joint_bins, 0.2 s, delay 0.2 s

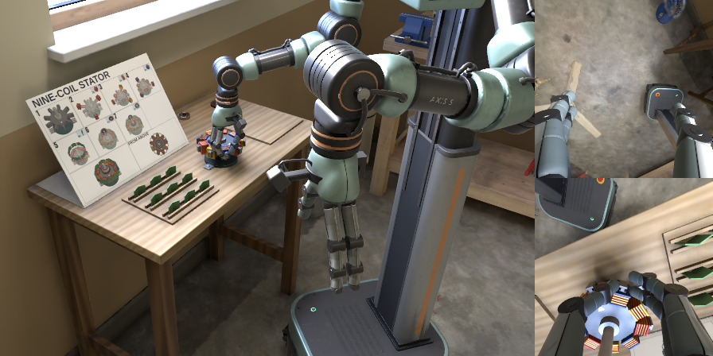R joints 2 -1 77 -1 -79 -22, 418 -225 72, 0 0 -100, 93 38 1, 13, tips 0 -15 146, 12 14 147, -12 15 147. L joints 18 55 85 53 -105 86, 464 548 375, 0 0 -100, 0 -100 0, 126, tips 0 75 145, 12 -74 147, -12 -74 147. Torso joints 945. Base. Camera 711 1052 835, -26 -80 -54, -96 29 4

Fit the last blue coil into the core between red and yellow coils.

125 127 137 127 122 142 32 128 128 128 128 128 128 128 128 128 128 128 128 128 128 128 255 128 128 128 128 128 128 128 128 128 128 128 128 128
